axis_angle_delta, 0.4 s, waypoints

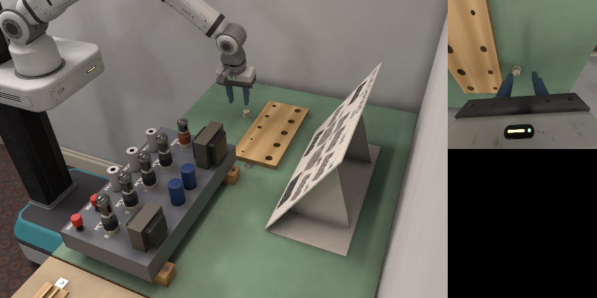R 719 149 70, -1 17 -99, -100 -8 -1, 40. Base. Camera 1201 -896 795, -36 69 -62, 90 42 -6

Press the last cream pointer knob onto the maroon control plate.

position: 1.7 1.7 -2.1; rotation: -1.00 -0.07 -0.06 9.7
base: 0.0 0.0 0.0
